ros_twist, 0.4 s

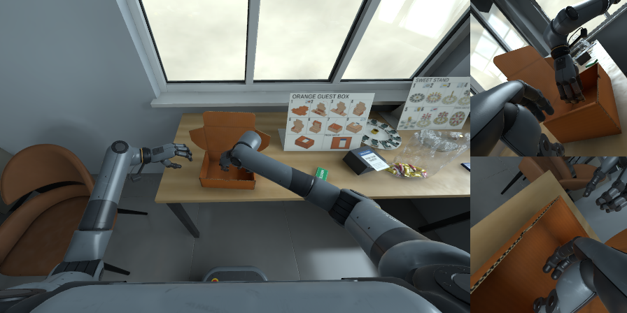R 566 6 831, 25 -22 -94, 11 97 -20, 40, tips 17 19 124, 26 75 125, 6 75 125, -15 75 121. L 552 220 897, 22 -45 -86, -36 79 -50, 46, tips 16 -16 124, 26 -78 125, 6 -78 125, -15 -78 121. Base. Head -1 50. Camera 127 0 1439, 64 -1 -77, -1 -100 0

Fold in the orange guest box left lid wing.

right_twist: {linear: {x: 0.021, y: 0.001, z: -0.082}, angular: {x: 0.01, y: 0.17, z: -0.02}}
right_gripper: {position: 0.039}
right_thumb: {thumb_x: 0.000, thumb_y: 0.000, thumb_z: 0.000}
right_index: {index_x: 0.000, index_y: 0.000, index_z: 0.000}
right_middle: {middle_x: 0.000, middle_y: 0.000, middle_z: 0.000}
right_ring: {ring_x: 0.000, ring_y: 0.000, ring_z: 0.000}
left_twist: {linear: {x: 0.052, y: 0.086, z: 0.014}, angular: {x: -0.73, y: 1.00, z: 0.51}}
left_gripper: {position: 0.046}
left_thumb: {thumb_x: 0.000, thumb_y: 0.000, thumb_z: 0.000}
left_index: {index_x: 0.000, index_y: 0.000, index_z: 0.000}
left_middle: {middle_x: 0.000, middle_y: 0.000, middle_z: 0.000}
left_ring: {ring_x: 0.000, ring_y: 0.000, ring_z: 0.000}
cmd_vel: {linear: {x: 0.000, y: 0.000}, angular: {z: 0.000}}
head: {pan: 0.00, tilt: 0.00}
